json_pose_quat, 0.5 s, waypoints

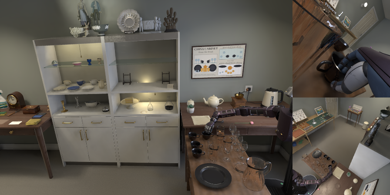R 613 -282 735, 22 30 -93, 55 75 38, 27, tips 13 20 105, 18 59 105, 3 59 105, -10 59 102, -23 59 92. Base. Camera 888 1542 1790, 17 -92 -35, -99 -16 -6
{"arm": {"position": [0.613, -0.282, 0.735], "rotation": [0.059, 0.305, 0.933, 0.183], "gripper": 0.027, "thumb": [0.013, 0.020, 0.105], "index": [0.018, 0.059, 0.105], "middle": [0.003, 0.059, 0.105], "ring": [-0.010, 0.059, 0.102], "little": [-0.023, 0.059, 0.092]}, "base": [0.000, 0.000, 0.000]}

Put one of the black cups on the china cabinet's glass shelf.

{"arm": {"position": [0.613, -0.282, 0.731], "rotation": [0.060, 0.306, 0.933, 0.182], "gripper": 0.011, "thumb": [0.013, 0.029, 0.105], "index": [0.018, 0.051, 0.105], "middle": [0.003, 0.049, 0.105], "ring": [-0.010, 0.048, 0.102], "little": [-0.023, 0.051, 0.092]}}
